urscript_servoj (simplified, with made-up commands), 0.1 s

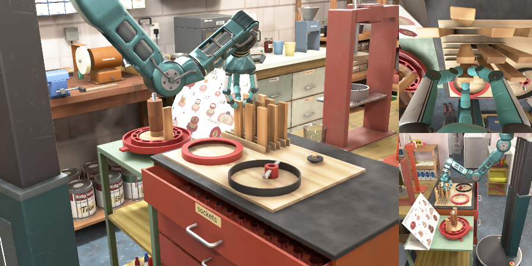R joints 23 31 91 38 -102 126, 539 -125 137, 0 0 -100, -70 -72 0, 15, tips 0 -15 152, 12 7 152, -15 9 153. Torso joints 834. Base. Camera -541 -871 481, 73 61 -32, 63 -77 -4
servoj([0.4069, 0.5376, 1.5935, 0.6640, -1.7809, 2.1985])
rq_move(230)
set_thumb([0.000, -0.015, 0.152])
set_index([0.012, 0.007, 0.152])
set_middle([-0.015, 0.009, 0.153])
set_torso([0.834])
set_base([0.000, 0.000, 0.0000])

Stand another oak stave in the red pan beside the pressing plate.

servoj([0.4072, 0.5426, 1.6030, 0.6662, -1.7921, 2.2073])
rq_move(254)
set_thumb([0.000, -0.004, 0.146])
set_index([-0.003, -0.002, 0.142])
set_middle([0.002, -0.001, 0.142])
